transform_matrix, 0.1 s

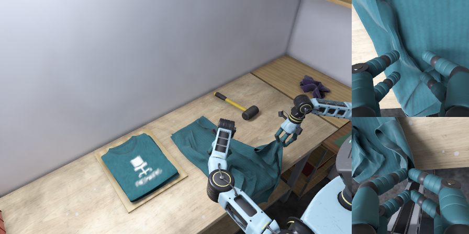R 420 -209 1045, 0 25 -97, -18 -95 -25, 0, tips 18 -9 129, 19 5 128, -19 5 128, -19 -5 128. L 574 50 966, 5 7 -100, -18 -98 -8, 31, tips 19 24 131, 19 -23 131, -19 -23 131, -19 23 131. Base. Camera 1 625 2049, 61 -37 -71, -56 -83 -5
right matrix: 0.985 -0.175 -0.002 0.420 -0.169 -0.952 0.254 -0.209 -0.046 -0.250 -0.967 1.045; gripper: 0.000; thumb: 0.018 -0.009 0.129; index: 0.019 0.005 0.128; middle: -0.019 0.005 0.128; ring: -0.019 -0.005 0.128
left matrix: 0.983 -0.178 0.051 0.574 -0.182 -0.981 0.067 0.050 0.038 -0.075 -0.996 0.966; gripper: 0.031; thumb: 0.019 0.024 0.131; index: 0.019 -0.023 0.131; middle: -0.019 -0.023 0.131; ring: -0.019 0.023 0.131
base: 0.000 0.000 0.000

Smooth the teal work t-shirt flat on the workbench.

right matrix: 0.985 -0.175 -0.001 0.420 -0.169 -0.952 0.253 -0.210 -0.046 -0.249 -0.967 1.045; thumb: 0.019 0.010 0.118; index: 0.019 -0.020 0.111; middle: -0.019 -0.021 0.110; ring: -0.019 0.021 0.110
left matrix: 0.949 -0.315 0.029 0.543 -0.315 -0.949 0.005 0.026 0.025 -0.014 -1.000 0.973; middle: -0.019 -0.024 0.131
